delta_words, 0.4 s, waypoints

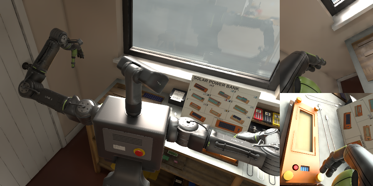R 587 953 724, 0 100 2, -62 -2 78, 20, tips 15 30 124, 24 64 125, 7 64 125, -10 40 66, -22 39 59. L -353 611 1072, 0 100 0, -24 0 -97, 96, tips 15 12 123, 21 -106 124, 4 -106 125, -13 -107 122, -28 -104 102. Base. Camera 1006, 2 62 79, 100 -3 0

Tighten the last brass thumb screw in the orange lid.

R left 2 down 3 away 6 tipnear 1 ccw 53 open 1t500500500i500500500m500500500r500500500l501500499 L down 1 away 1 B500500500
